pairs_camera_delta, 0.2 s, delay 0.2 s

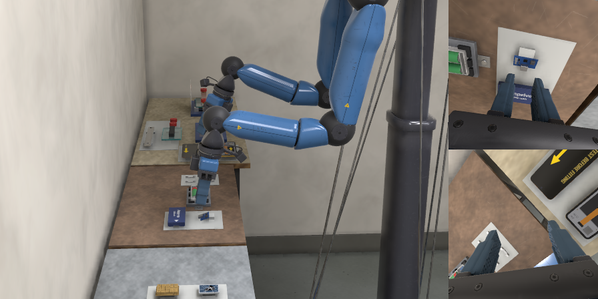R -54 -67 2296, -37 88 30, 50 -8 86, 73. L -63 131 1885, -19 94 29, 4 30 -95, 28. Base. Camera 751, -1 -95 -30

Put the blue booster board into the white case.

L: position x=-3 y=+19 z=+6 rotation rx=+0.0 ry=-0.1 rz=+0.0 | base forward=+0 left=+0 turn_left=+0.0
